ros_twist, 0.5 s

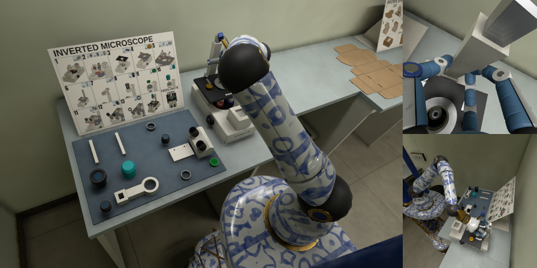R 686 -92 186, 78 0 -62, -1 -100 -1, 16, tips 0 -37 145, 5 3 144, -4 3 144. Base. Camera 11 409 754, 50 -37 -78, -44 -89 14

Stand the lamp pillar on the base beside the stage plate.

twist: {linear: {x: 0.001, y: 0.000, z: -0.002}, angular: {x: 0.00, y: 0.00, z: 0.00}}
gripper: {position: 0.046}
thumb: {thumb_x: 0.000, thumb_y: -0.108, thumb_z: 0.031}
index: {index_x: 0.096, index_y: 0.056, index_z: 0.086}
middle: {middle_x: -0.097, middle_y: 0.056, middle_z: 0.087}
cmd_vel: {linear: {x: 0.000, y: 0.000}, angular: {z: 0.000}}
